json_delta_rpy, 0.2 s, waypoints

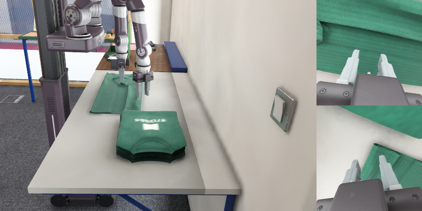R 393 -318 114, 0 0 -100, -84 -55 0, 40. L 266 -61 109, 0 0 -100, 2 -100 0, 40. Base. Camera 390 -1601 632, 6 91 -41, 100 -5 5

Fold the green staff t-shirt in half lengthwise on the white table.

{"right": {"position": {"x": 6.7, "y": -1.8, "z": 0.2}, "rotation": {"roll": 0.1, "pitch": 0.1, "yaw": 2.9}}, "left": {"position": {"x": -3.3, "y": -22.0, "z": 1.2}, "rotation": {"roll": -0.4, "pitch": -0.1, "yaw": -8.5}}}
